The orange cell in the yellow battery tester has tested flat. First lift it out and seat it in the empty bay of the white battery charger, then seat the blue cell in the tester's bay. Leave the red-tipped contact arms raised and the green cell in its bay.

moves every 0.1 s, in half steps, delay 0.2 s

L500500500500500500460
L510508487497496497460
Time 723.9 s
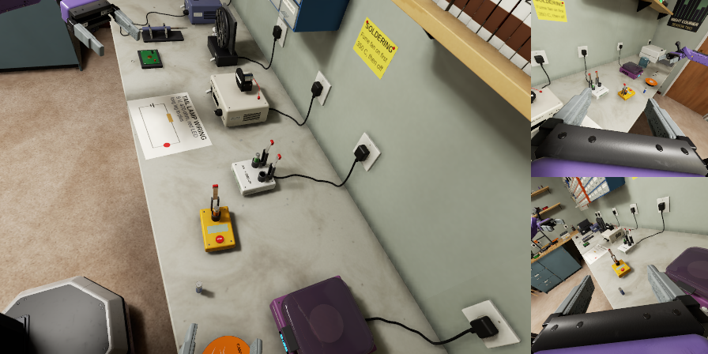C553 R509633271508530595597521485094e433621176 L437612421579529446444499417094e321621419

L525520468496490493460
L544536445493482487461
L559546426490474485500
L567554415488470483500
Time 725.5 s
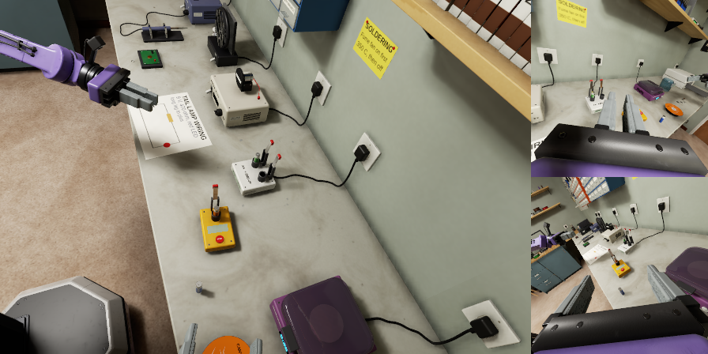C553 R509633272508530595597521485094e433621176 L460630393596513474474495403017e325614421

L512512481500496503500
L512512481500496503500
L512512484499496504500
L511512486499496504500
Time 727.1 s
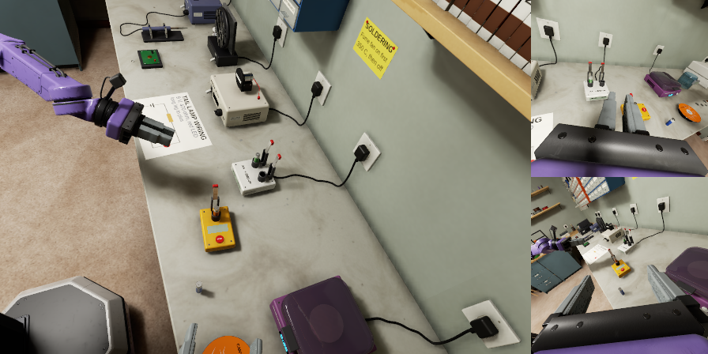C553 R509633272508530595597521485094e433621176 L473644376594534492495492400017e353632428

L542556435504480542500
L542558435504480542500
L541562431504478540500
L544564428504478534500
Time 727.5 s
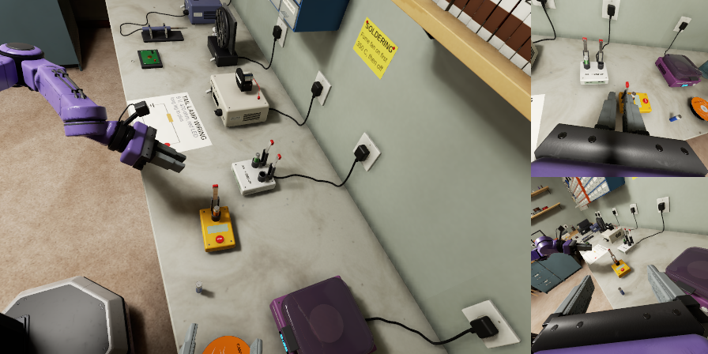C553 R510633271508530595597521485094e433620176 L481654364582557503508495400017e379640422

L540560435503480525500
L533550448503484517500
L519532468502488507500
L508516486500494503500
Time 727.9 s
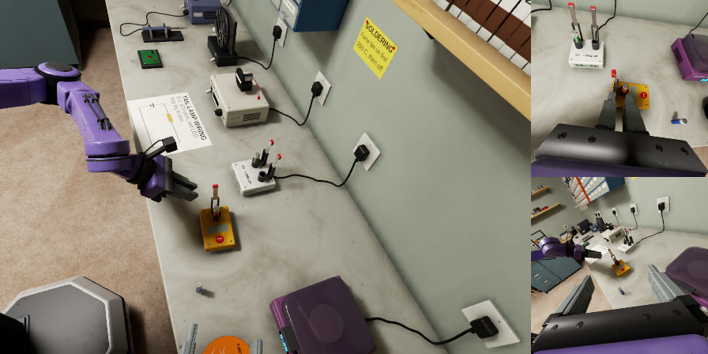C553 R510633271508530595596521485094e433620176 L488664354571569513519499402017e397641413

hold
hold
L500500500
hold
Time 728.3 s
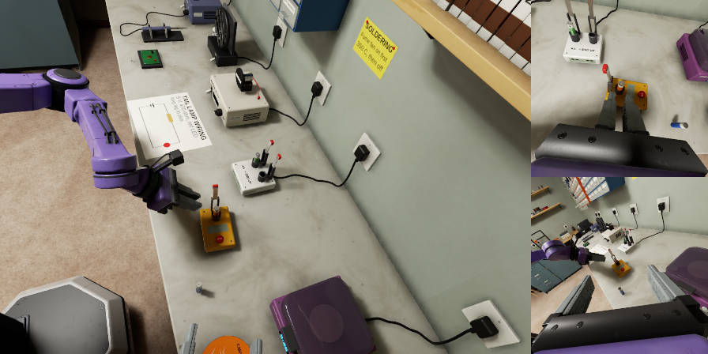C553 R509633271508530595597521485094e433620176 L490667351569571516523500403017e403642408

L510510501
L527524504
L541536506e505526480
L545542507
L544544509
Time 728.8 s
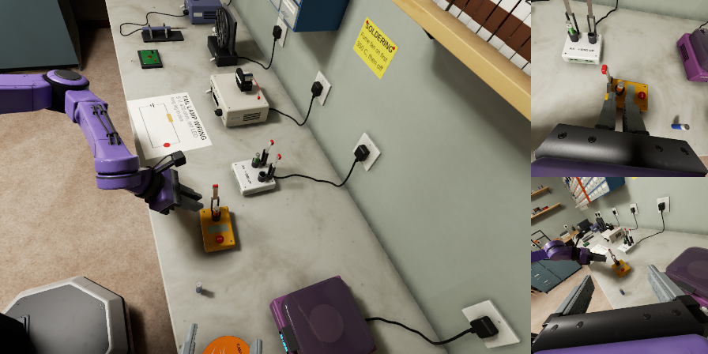C553 R509633271508530595597521485094e433620176 L491669351569571516523500403017e403643408

L541542509
L530532506
L518520504
L509508503
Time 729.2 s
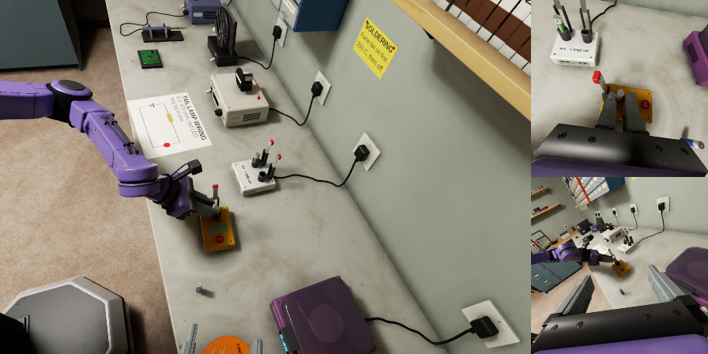C553 R510633271508530595597521485094e433620176 L500677352568571516523500403017e404647404

hold
hold
L500500500500500500484
hold
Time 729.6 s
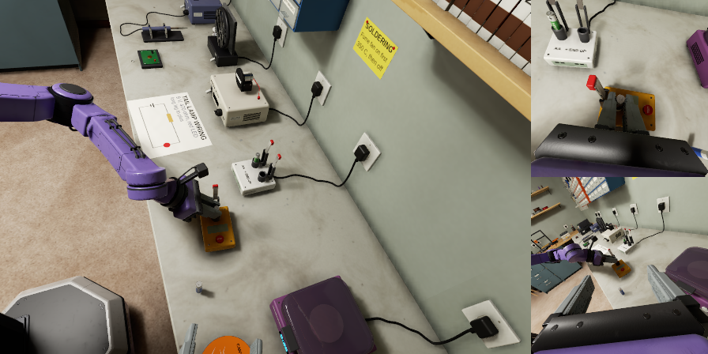C553 R509633271508530595597521485094e433620176 L502679353569571516523500403017e405648403

hold
hold
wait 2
L497490500
L497478500
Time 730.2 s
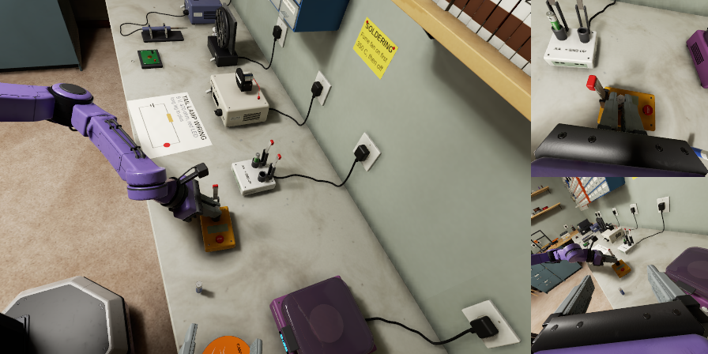C553 R509633271508530595597521485094e433620176 L502679353569571516523500403012e405648402

L500460500
L500446500
L503422497
L504404493
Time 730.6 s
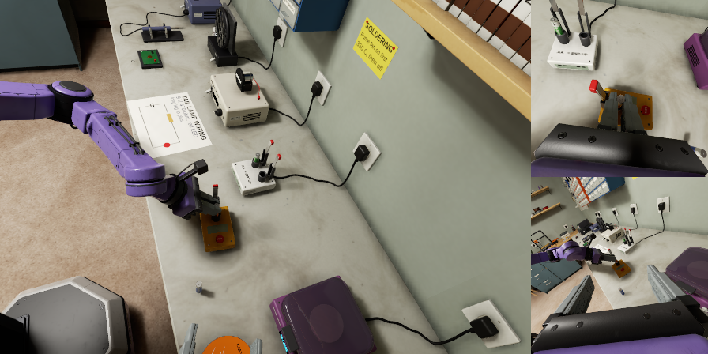C553 R509633271508530595597521485094e433620176 L502673353569571516523500403012e406645403

L515402478500502500500e536454488
L526418475e539464476
L541458512500504500500
L552490564500504500500
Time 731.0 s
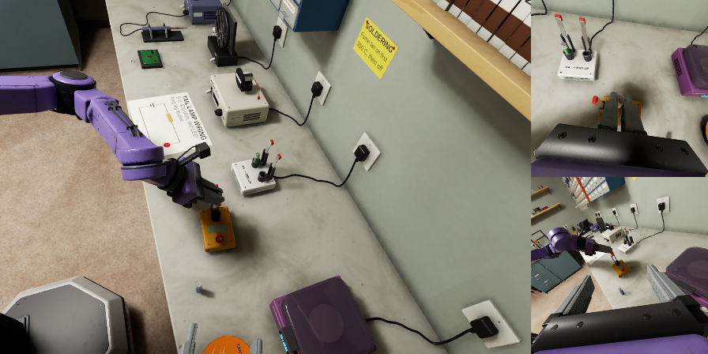C553 R509633272508530595597521485094e433620176 L504659351569571516523500403012e410639403

L558514605499506499500
L558520616499506499500
L556522618500506497500
L556522612501506499500
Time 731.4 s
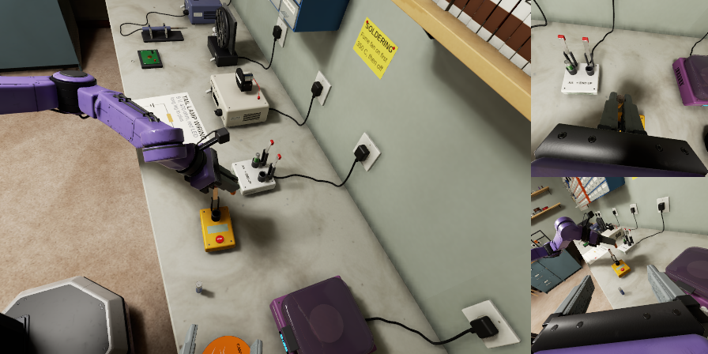C553 R510633271508530595597521485094e433621176 L513657361569571514520500402012e411637403

L558526605501506499500
L557530591e505510489
L554540565
L550544537
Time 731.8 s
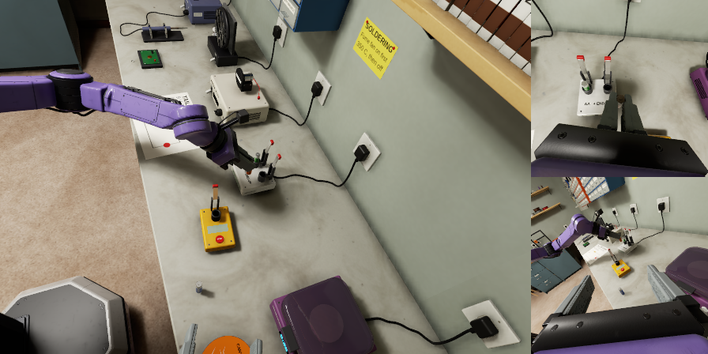C553 R510633271508530595597521485094e433621176 L524662383570571511516500401012e409639405

L543544516
L536538506
L523524502
L510512501
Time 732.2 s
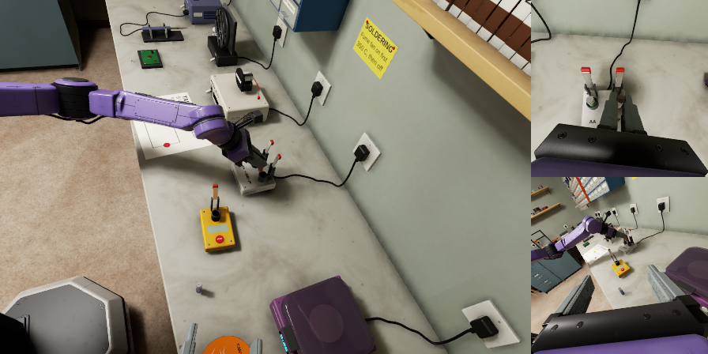C553 R510633271508530595597521485094e433621176 L533669388570571511516500401012e413640399

hold
hold
hold
hold
L500504500500502500500
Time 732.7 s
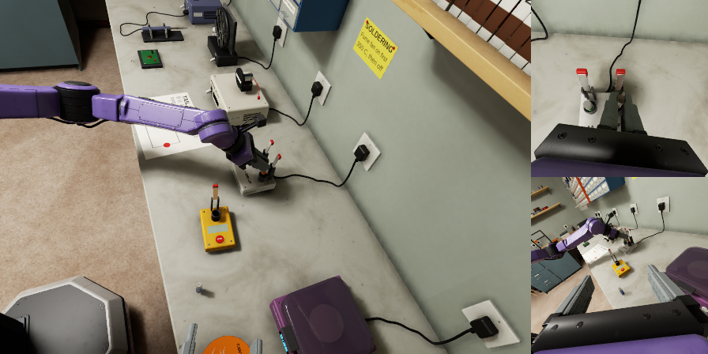C553 R509633271508530595597521485094e433621176 L534671388570571511516500401012e413641398

L500508500
L500512500
L500512500
L500512500
L500514500
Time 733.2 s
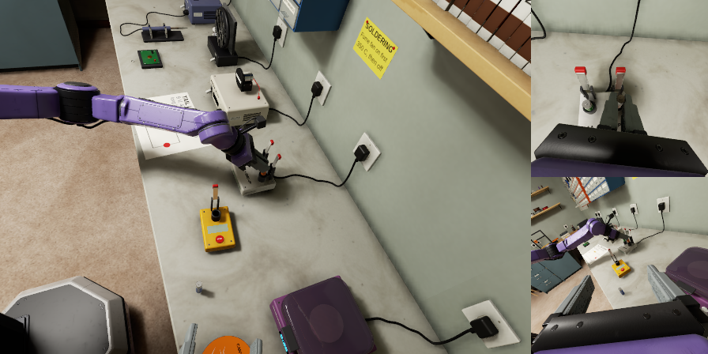C553 R509633271508530595597521485094e433621176 L534672388570571511515500401012e413641398

L500514500
L500514500
L500512500
L500512500
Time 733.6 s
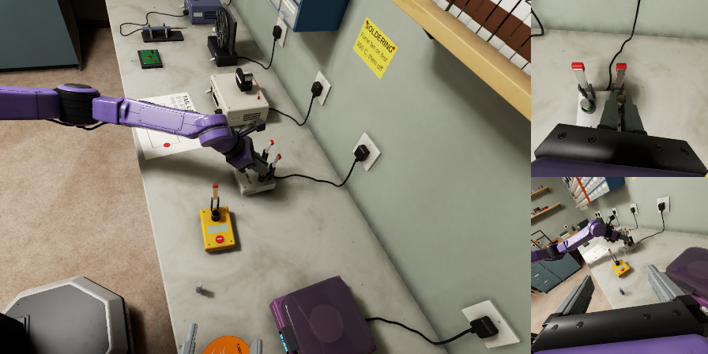C553 R510633271508530595597521485094e433621176 L534675388570571511515500401012e413642397

L499512501
L499512501
L499510501
L500506500
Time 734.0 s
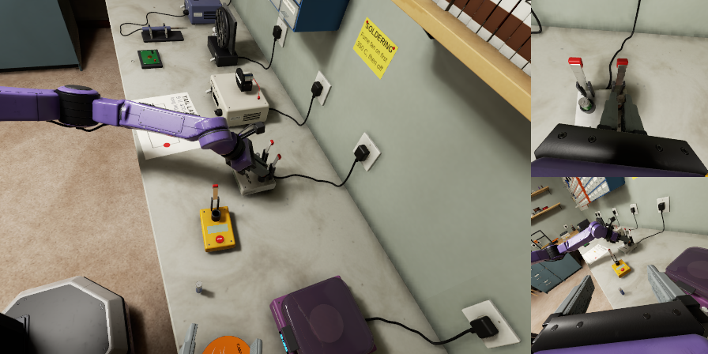C553 R510633271508530595597521485094e433621176 L534677388570571511515500401012e413643397

L500504500
L500506500
hold
L500508500
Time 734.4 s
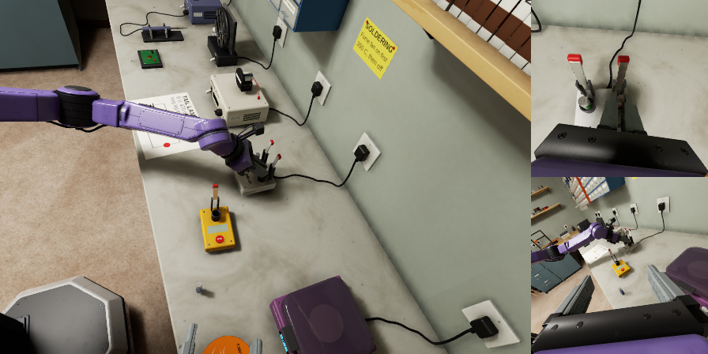C553 R509633271508530595597521485094e433621176 L534678388570570511515500401012e413643397

L500500500
hold
hold
hold
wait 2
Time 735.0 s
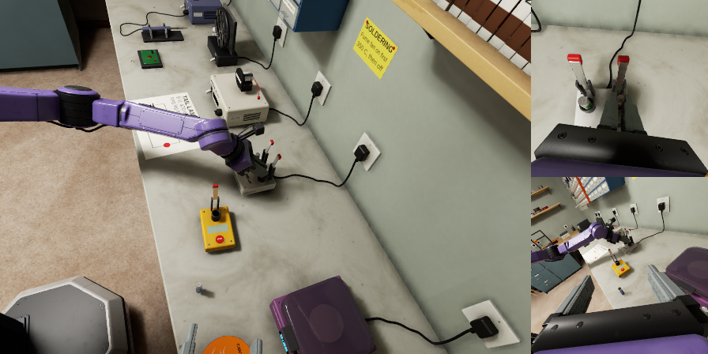C553 R509633271508530595597521485094e433621176 L534678388570571511515500401012e413643397

L500502500500500500510
L500502500499500501505
hold
L500498500
L497494500
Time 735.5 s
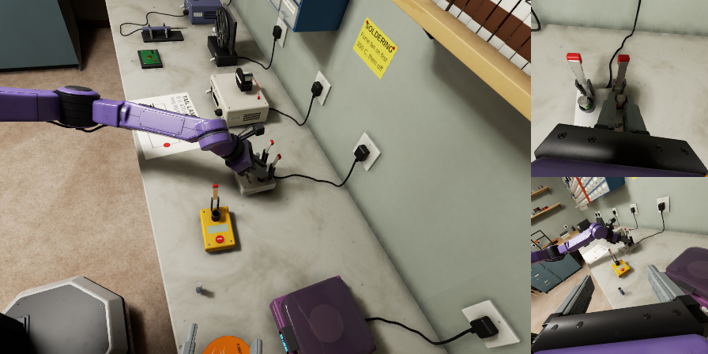C553 R510633271508530595597521485094e433621176 L534678388570571510515500401017e413643397

L490488499
L477478498
L464466494
L453448491
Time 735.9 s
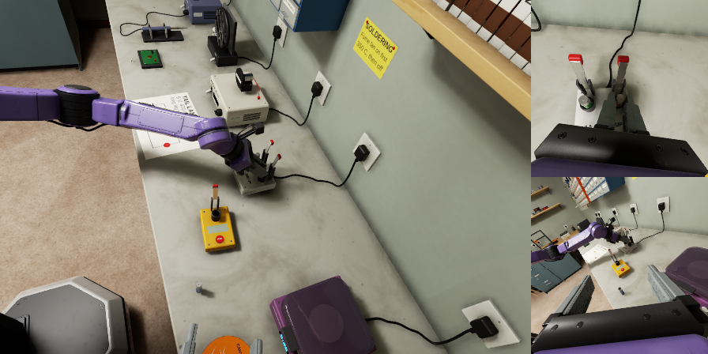C553 R510633271508530595597521485094e433621176 L532676388570571510515500401017e412643399

L442428486
L433414475
L425412456e468476542
L424422435500502500528
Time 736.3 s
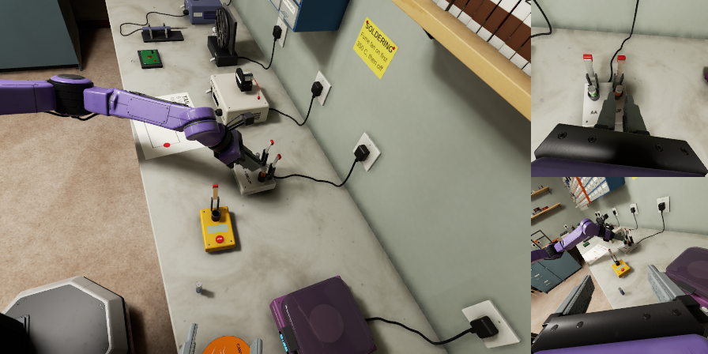C553 R510633272508530595597521485094e433621176 L524667386570571510515500401017e408641404

L426440413
L430462397501504501500
L436482384500504503500
L443492380500504503500
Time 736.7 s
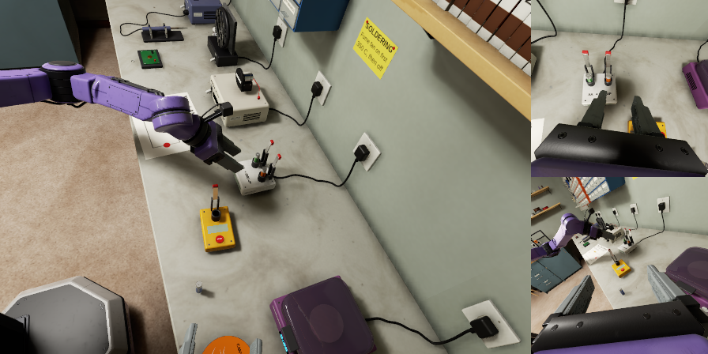C553 R509633271508530595597521485094e433621176 L509653372570570510514500401045e403636411

L446498377499504501500e532502470
L448498375500506500500
L448500375
L446500377500504500500
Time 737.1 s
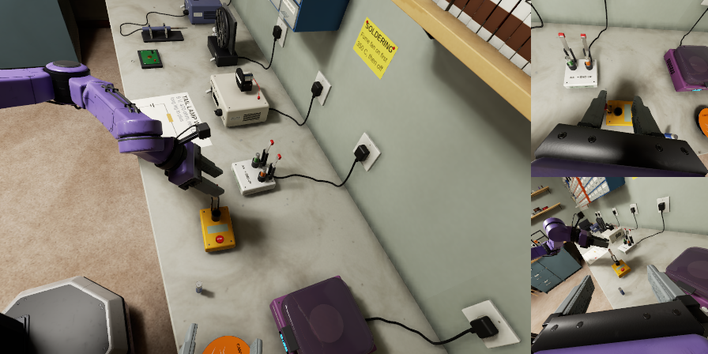C553 R510633271508530595597521485094e433621176 L501652353570571508512500401045e406635409

L446500377500504500500
L446500377500506500500
L446500377
L449512382499504501500
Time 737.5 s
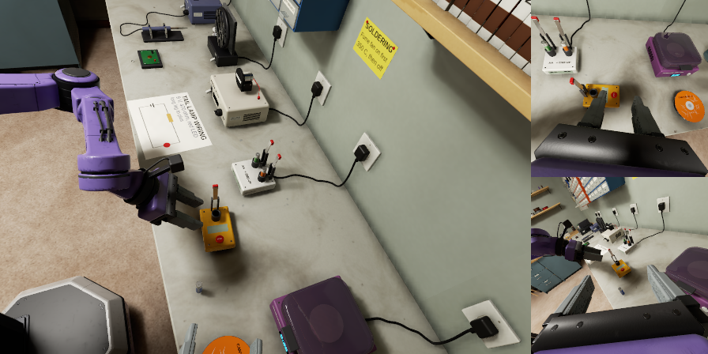C553 R509633271508530595597521485094e433620176 L491652331571571507509500400045e414634401

L458536391499504501500
L473568413e520532439
L490596446e500556459
L502604477500502500500e485564481
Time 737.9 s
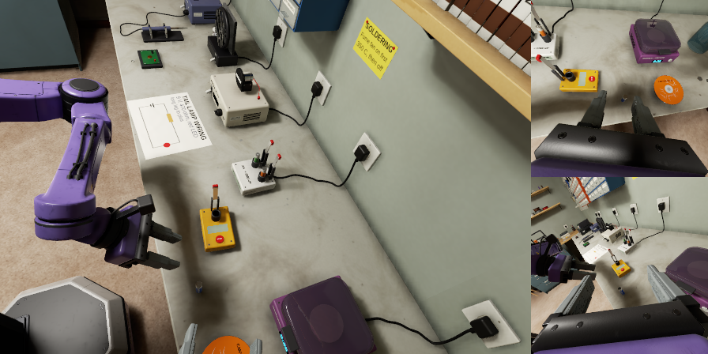C553 R509633271508530595597521485094e433620176 L483656310570571505507500400045e422632389

L510590496
L507562501
L504532501
hold
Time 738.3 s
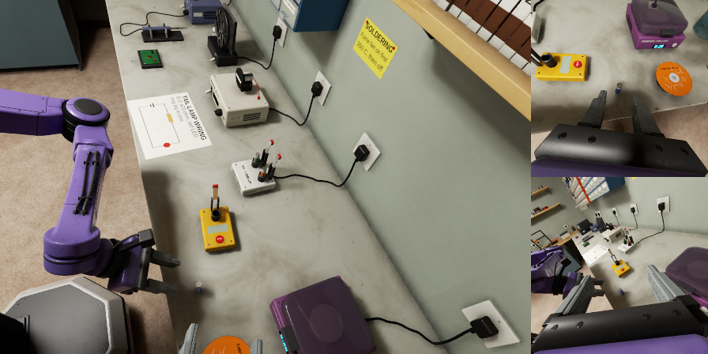C553 R510633272508530595597521485094e433621176 L484674305570571504506500400045e421643383

hold
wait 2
L516514501500500500485
L531530502
L542544502
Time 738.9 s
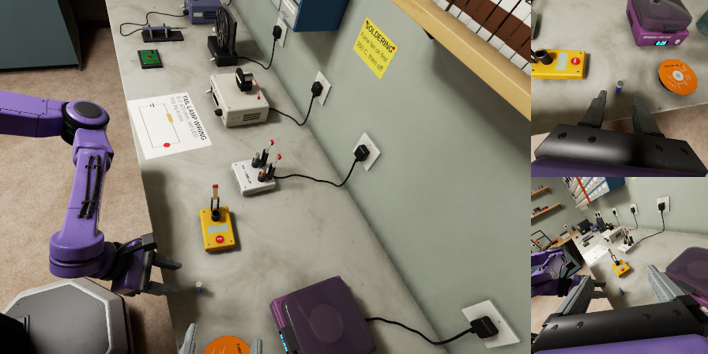C553 R510633271508530595597521485094e433621176 L484675305571571504506500400045e420644383

L544546503
L542544502
L538540503
L527528501
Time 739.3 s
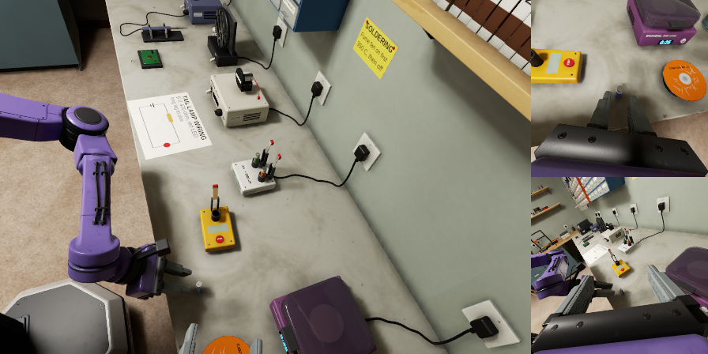C553 R510633271508530595597521485094e433621176 L490682306570571504506500400030e420647381

L516516501
hold
hold
hold
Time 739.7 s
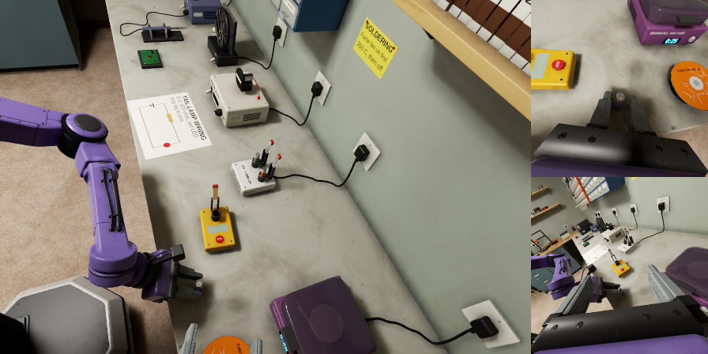C553 R510633271508530595597521485094e433621176 L496687306570571504506500400030e419649379

L499500501500500500470
hold
L500500500
hold
